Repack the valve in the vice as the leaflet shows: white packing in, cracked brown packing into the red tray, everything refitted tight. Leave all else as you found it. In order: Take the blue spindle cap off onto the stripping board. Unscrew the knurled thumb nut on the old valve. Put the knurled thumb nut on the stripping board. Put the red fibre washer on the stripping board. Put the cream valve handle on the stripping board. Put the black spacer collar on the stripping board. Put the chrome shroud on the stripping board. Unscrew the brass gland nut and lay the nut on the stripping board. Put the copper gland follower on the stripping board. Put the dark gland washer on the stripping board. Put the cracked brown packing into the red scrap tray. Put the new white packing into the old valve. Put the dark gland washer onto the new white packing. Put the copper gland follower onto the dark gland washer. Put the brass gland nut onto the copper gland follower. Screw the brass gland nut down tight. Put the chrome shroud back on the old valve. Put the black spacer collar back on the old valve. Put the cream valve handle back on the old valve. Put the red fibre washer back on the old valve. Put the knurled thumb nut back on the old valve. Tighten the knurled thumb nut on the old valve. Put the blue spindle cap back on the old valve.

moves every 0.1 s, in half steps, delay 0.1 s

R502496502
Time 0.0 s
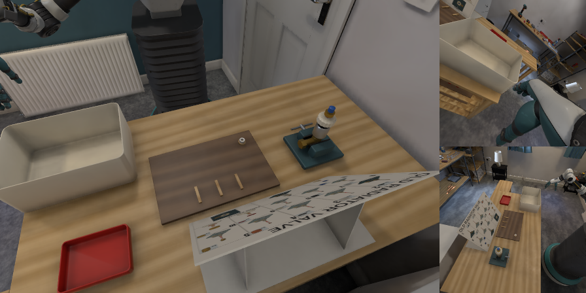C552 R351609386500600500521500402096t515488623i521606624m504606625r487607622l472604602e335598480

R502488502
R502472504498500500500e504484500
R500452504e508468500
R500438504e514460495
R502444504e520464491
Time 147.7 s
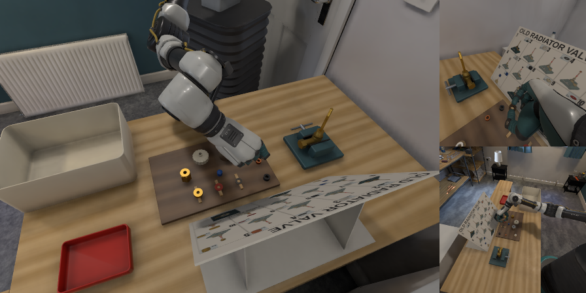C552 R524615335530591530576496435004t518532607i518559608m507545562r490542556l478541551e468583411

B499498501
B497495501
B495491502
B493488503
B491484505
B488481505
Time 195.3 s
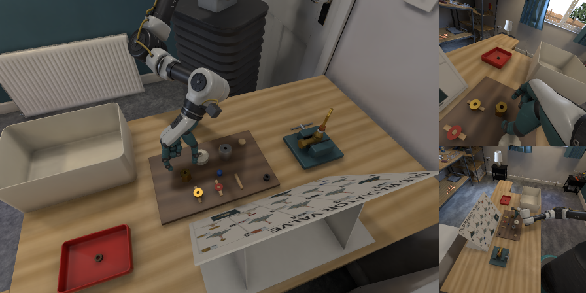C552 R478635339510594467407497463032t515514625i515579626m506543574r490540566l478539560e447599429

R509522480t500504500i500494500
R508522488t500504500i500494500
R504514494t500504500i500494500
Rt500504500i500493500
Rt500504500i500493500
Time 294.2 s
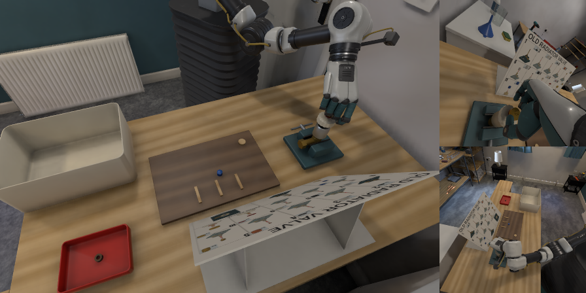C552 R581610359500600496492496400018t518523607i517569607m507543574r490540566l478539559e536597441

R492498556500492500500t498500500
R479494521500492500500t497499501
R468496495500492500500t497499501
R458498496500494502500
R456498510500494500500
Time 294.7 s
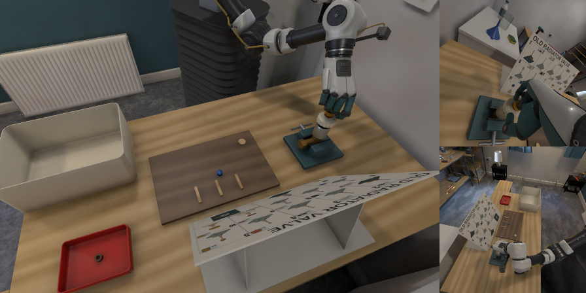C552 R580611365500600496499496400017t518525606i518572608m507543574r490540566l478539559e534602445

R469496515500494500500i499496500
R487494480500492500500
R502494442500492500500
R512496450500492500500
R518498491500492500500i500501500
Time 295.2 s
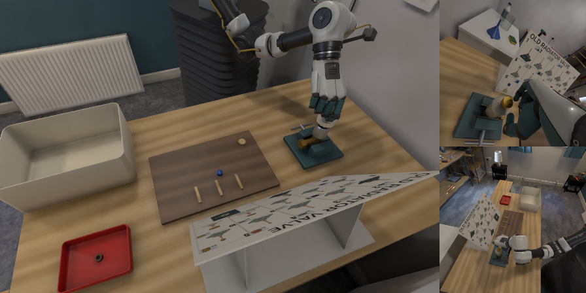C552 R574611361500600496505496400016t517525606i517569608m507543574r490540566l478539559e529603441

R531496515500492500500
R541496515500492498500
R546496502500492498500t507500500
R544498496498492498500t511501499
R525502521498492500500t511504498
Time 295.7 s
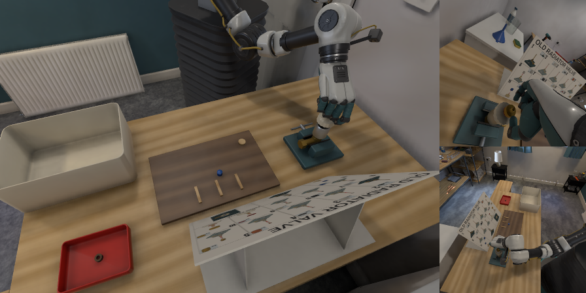C552 R578610360500600497512497401020t510522608i517570608m507543574r490540566l478539559e532601441

R498504554500492500500t505504497
R482500549500492500500t499501500
R475494515500492500500t497499500
R468496489500492500500t496499501
R462498487500494500500
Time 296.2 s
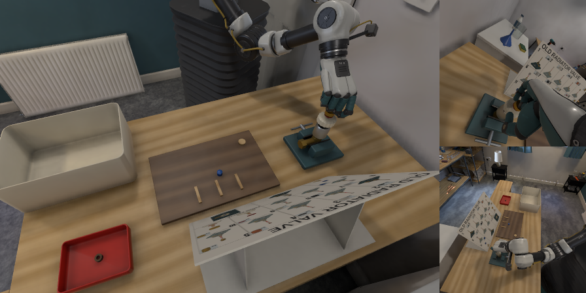C552 R580611366501600496520496402016t519525606i517570608m507543574r490540566l478539559e532604445

R460500501500494500500
R468496507500492500500i500496499
R491494478500492500500
R514492443500492500500i500497499
R522494457500492500500i500500499
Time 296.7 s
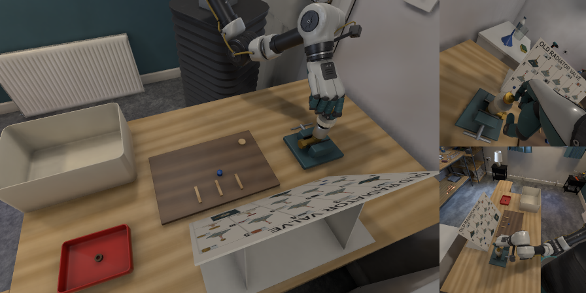C552 R573611363501600496526496404017t517524607i517569608m507543574r490540566l478539559e525607442

R520496495500492500500i500501500
R527496523498492500500
R537496523500492500500t504500499
R544496510500492498500t507500499
R542498498500492498500t510501499
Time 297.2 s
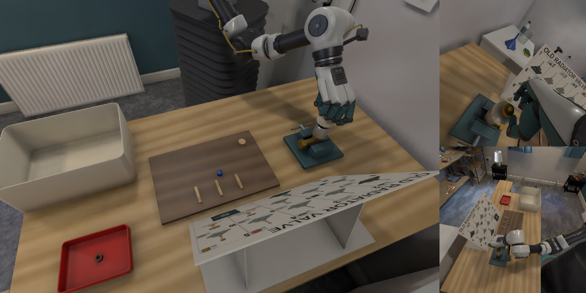C552 R577611360500600497532497405018t510523607i517569608m507543574r490540566l478539559e528603439

R508500500t508504498
R472500511t503504497
R463498517t499502499
Rt496501500
Rt495501500
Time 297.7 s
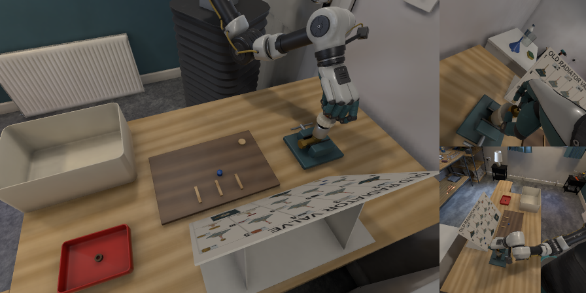C552 R579611361501600497536497407017t522525606i517569608m507543574r490540566l478539559e527604440

Rt497500500
Rt499499501
hold
R500496508
R507498528500496500500
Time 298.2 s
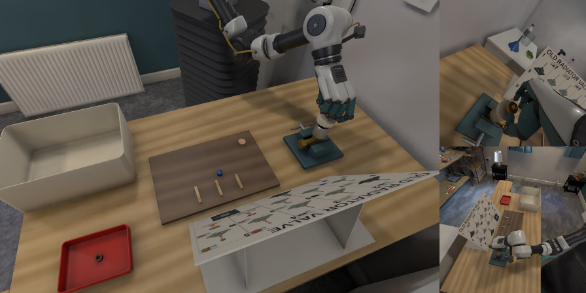C552 R578611362501600497536497407016t517525606i517569608m507543574r490540566l478539559e526605440

R512500546500494500500
R507498530500492500500
R496500502500492500500
R477500483500492500500i501495499
R465500481500492500500i500495499
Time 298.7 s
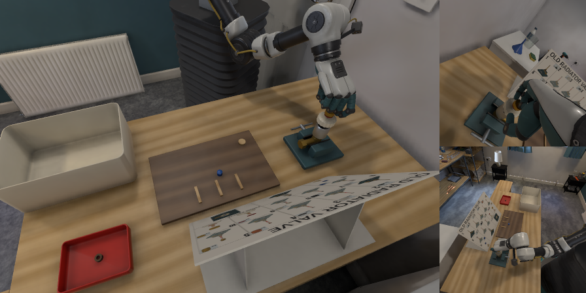C552 R579611366502600497540496409018t517525607i517572609m507543574r490540566l478539559e527606443

R460500491500492500500m499501501
R466496499500492500500i500495498
R495494476500492500500i501495498
R526494449500492500500
R533494463500492500500i499500500m501500500
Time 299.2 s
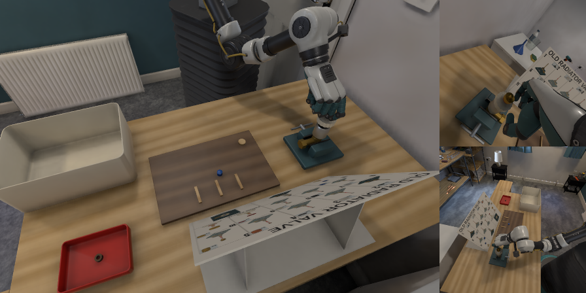C552 R573611362502600497547496412016t517524607i517568607m506544575r490540566l478539559e520607438

R522496501500492500500i500502501
R521496527498492500500
R531496529500492500500
R541496521500492498500t506500499
R542498512500492498500t508502498
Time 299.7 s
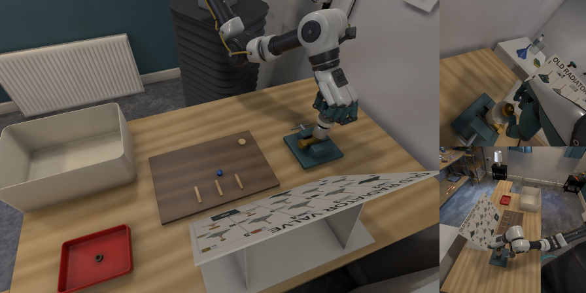C552 R578611359501600497553497415018t511523608i517569608m507544575r490540566l478539559e524604436

R511500528498492500500t507504497
R474500549500492500500t503504497
R461500537500492500500t500501500
R470498503502492500500t498499501
R477500477502492500500t497499501m499499500
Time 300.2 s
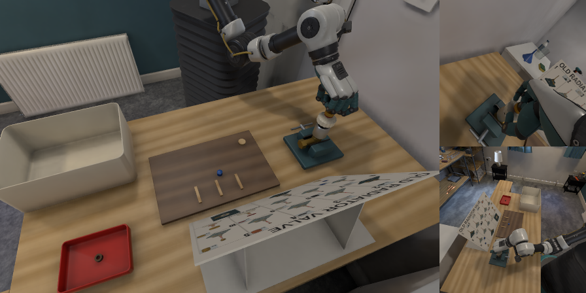C552 R579611367502600496559496419016t520525605i517569608m507544574r490540566l478539559e523608440

R471500473500494502500i499500500
R461502483500494502500
R466498493500492500500i499497499
R501494476500492500500
R538492455500492500500
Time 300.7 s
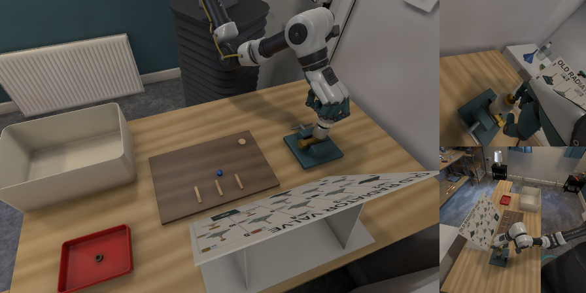C552 R572612362502600497564496423017t517524606i517570608m506543574r490540566l478539559e515608435

R543494472500492500500
R524498507500492500500
R515498531
R523496535500496498500t504500500
R535496527t507501500
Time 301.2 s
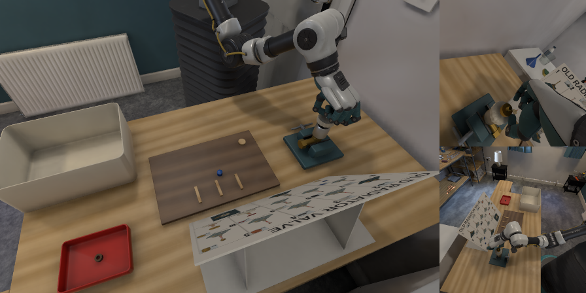C552 R578611358502600498569497427017t512524606i517569607m506543574r490540566l478539559e520603432

R539498519
R507502530t507504498
R472504543
R459502529t500501499
R470498497t497500500m501500501
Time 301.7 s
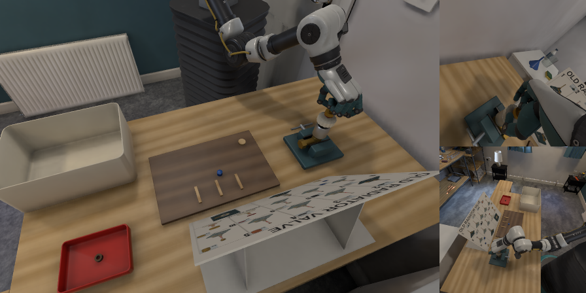C552 R581612366503600497570496428016t520525606i517569607m506543573r490540566l478539559e521606437

R479500477
R473502471t498499501i500500501
R463502481i500498500m500501501
R468498491
R503494478i500497499
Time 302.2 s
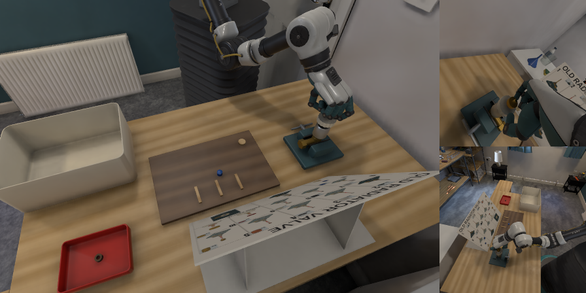C552 R574612362503600498570497428018t517524607i517572608m507543574r490540566l478539559e515607434

R541492459
R545494474
R522496507i500501500
R513496532
R523496535
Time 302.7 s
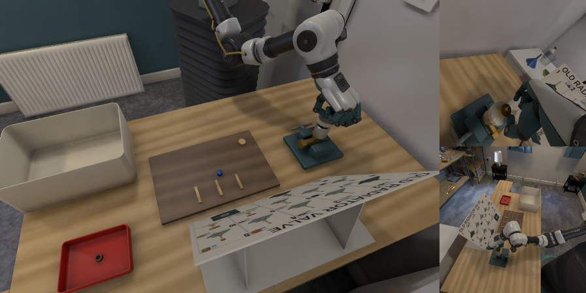C552 R578611357502600498569497428018t514523607i517569608m506544575r490540566l478539559e519603431

R537496525t506501499
R539498517t507502498
R505498528t506504497
R468502543t502505497
R457502530t499501500
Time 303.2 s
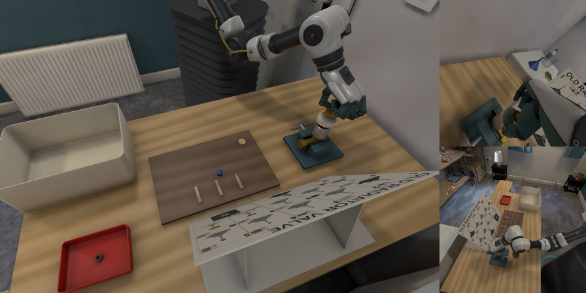C552 R583611363503600498570496428018t519524606i517570608m506544575r490540566l478539559e523604436

R472500499t498500501m500499500
R479502477t498499501
R475502471
R465502481i499497500m499500501
R470498491m500500501
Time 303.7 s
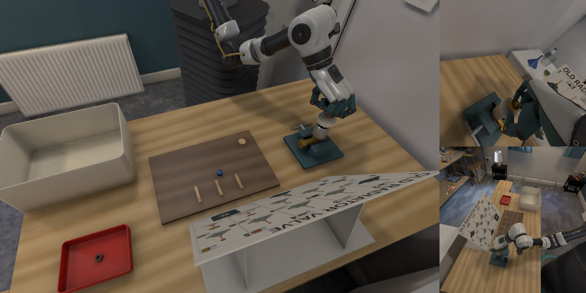C552 R576612363503600497570496428018t517525606i517572608m506543574r490540566l478539559e517607435

R503494478
R539492459i500498499
R543492474i500500499
R522496507i500501500
R515496531
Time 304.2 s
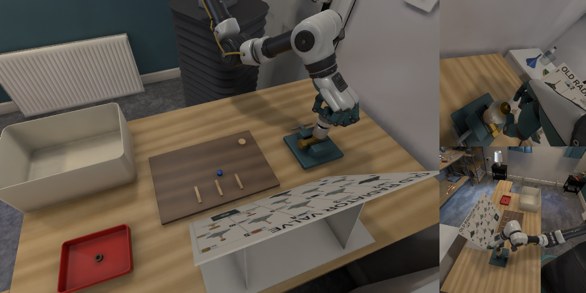C552 R577611356502600498569497428017t516523607i517569607m506543575r490540566l478539559e519602431

R523496535
R537496527t506500500
R541498515t508501499
R510500504t507503498
R472500499t503505497
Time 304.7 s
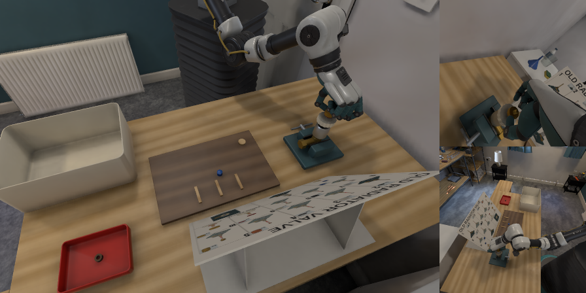C552 R582611362503600498570496428021t518521608i517570608m506543575r490540566l478539559e523603435

R460500499t501503498
Rt498502499
Rt496502499
Rt496501500
hold
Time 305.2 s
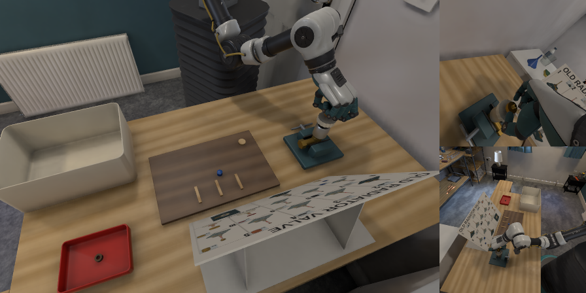C552 R578611361503600498569496428016t520526605i517570608m506543575r490540566l478539559e519605434

Rt498500500
Rt498500500
R498498502
Rt499499501
hold
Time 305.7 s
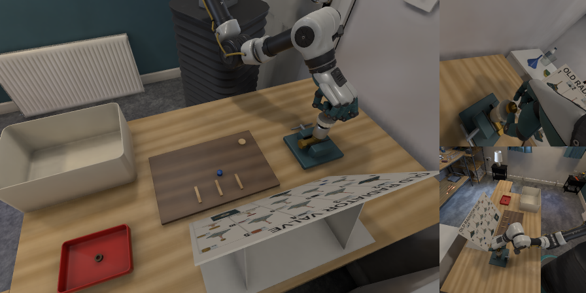C552 R578612361503600498569496428016t516525605i517570608m506543575r490540566l478539559e519605434

hold
Rt501505500i500495500
hold
R500498504t501501500i501495500
Rt501498500i501495500
Ri501495500
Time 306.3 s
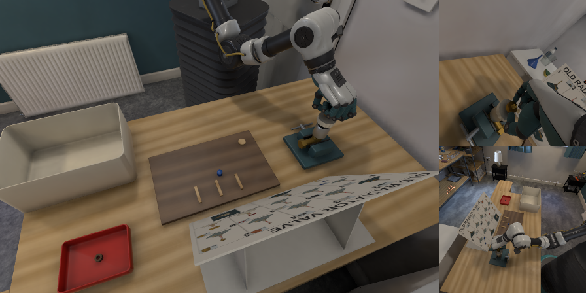C552 R577612361503600498569496428012t516527607i517565608m506543575r490540566l478539559e519605434

Rt501500500i500499500
R500496504t500506498i500496497m500500498r500500499l501501499
Rt501511496i502492495m500500497r500500497l501500497
Rt501513495i502489494m500500497l501500497
Rt501513495i502488494m500500497r500500497l501500497
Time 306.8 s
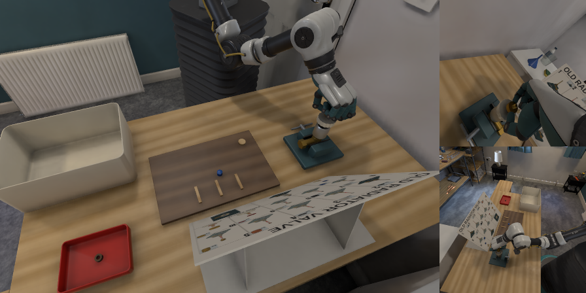C552 R578612361503600498569496428010t517527606i518562607m507544573r490540565l479539558e519605434

Rt501513494i502487493m500500497r500500497l501500498
Rm500500497l500500498
Rm500500497r500500497l500500498
Rm500500497l500500498
Rm500500497r500501497l500501498
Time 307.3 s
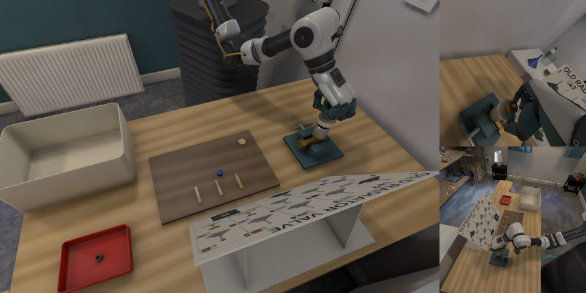C552 R578612362503600498569497428010t517528607i518563608m507544568r490540560l479539554e519605434

hold
Rm500500497r500501498l500501499
hold
R502496502498504500500
R500496502498518500500m500501499r500501499l500501499
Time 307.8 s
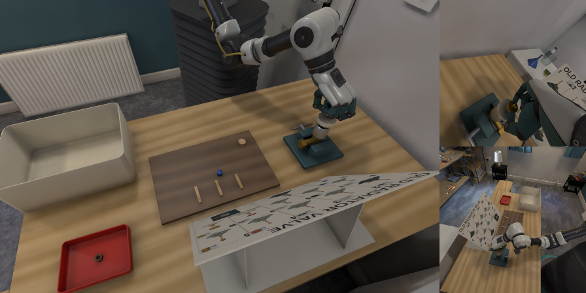C552 R578612362503600498569497428010t517528607i518563608m507544563r490541557l478540552e519605434

R500496502500534500500
R500496502500554500500
R500496502500566500500r499502499
R500496504498574500500
R502496502498576500500
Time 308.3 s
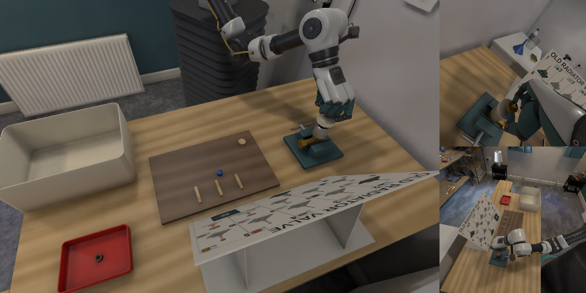C552 R577612362502600497538497407010t517528607i518563608m507545563r490543556l478541551e525605439

R502496502498578500500
R502496502500576500500
R502496502500570500500
R502496502500562502500
R502496502498540502500
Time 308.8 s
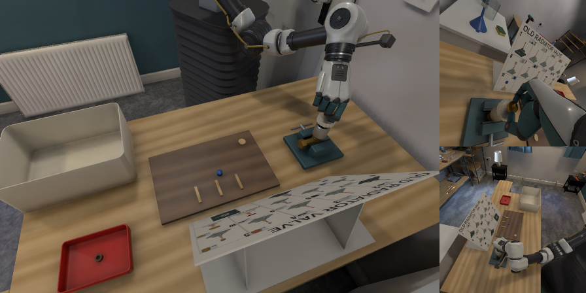C552 R577612362500600497478497403010t516529607i518563608m507545563r489543556l478541551e535600443

hold
hold
hold
R502496500500502500500t501507497i501493497
R502496500500504500500t499500500i500499500
Rt500498500i500502500
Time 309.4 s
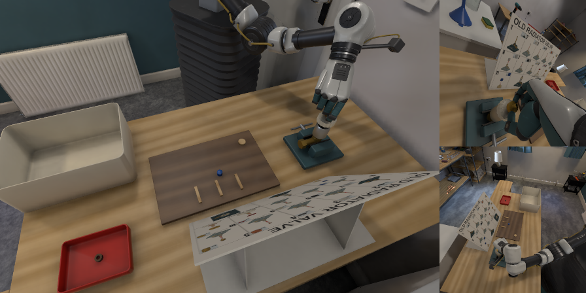C552 R577612362498600497466496406010t516529607i518563608m507545563r489543556l478541551e538596443

R500496500500500500500t500495500i500504500
R498496500500478500500t500493500i499507499m500499503r500499502l500499501
R498496500500452500500t501495499m500499506r501497503l501497503
R498498502500428500500t501499500m500500506r500499505l501498505
R498496502500416498500m500500506r500499503l501499503
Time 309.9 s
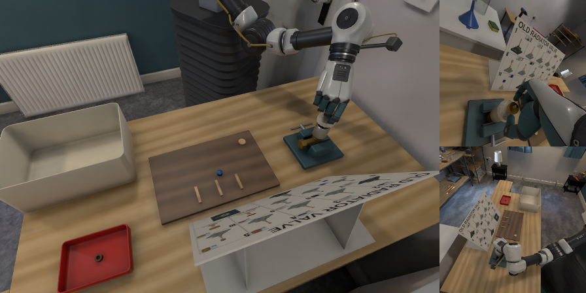C552 R577612362499600497478497402020t515522607i517570608m507544566r490542558l478540552e536599443

R498496502498414498500t501502500m500500505r500501504l500500502
R500494502498424498500m500500504r500500504l500501503
R502494502500452500500
R502496502500480500500r500500502l500500503
Rm500500501r500500501
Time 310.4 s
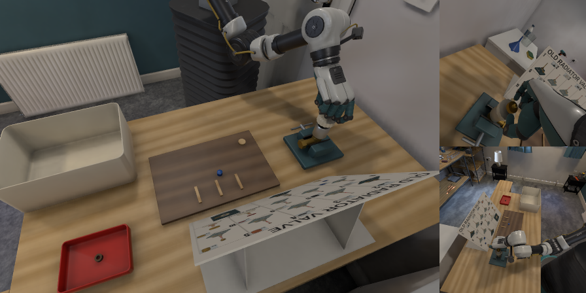C552 R577612362501600497539496408019t517523607i517571607m507544573r490541564l478540558e526605440

Rr500499501
Rl501500501
Rt501504500i501495500r500499501
R498496502
Rt500504500i500495500
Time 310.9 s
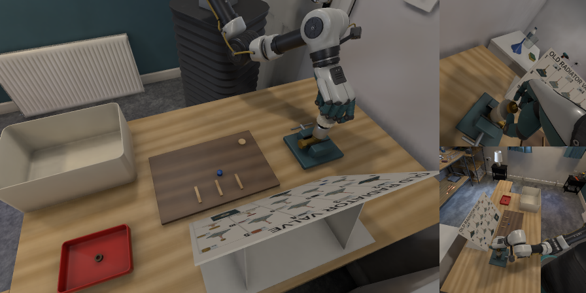C552 R578612362502600497540496409016t517525607i517568607m507544574r490540566l479539560e525605440

Rt499498500i500495501
Ri500495500
Ri501495500
Rt500503499i500497498l500500499
Rt501509497i501493496m500500497r500501498l500500498
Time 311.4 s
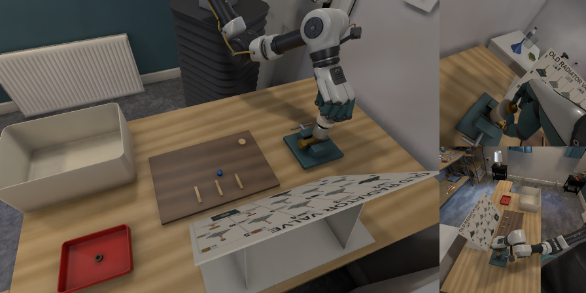C552 R577612361502600497540496409014t517524607i518562608m507544574r490540566l479539560e525605440

Rt501514495i502488493r500500497l500500497
Rt502513495i503487493m500500497r500500497l501500497
Rt501508496i502491495m500500497r500500497
Rt500504498i501494497m500500497r500500497l501501498
Rt500505497i501493496m500500497r500500497l500500498
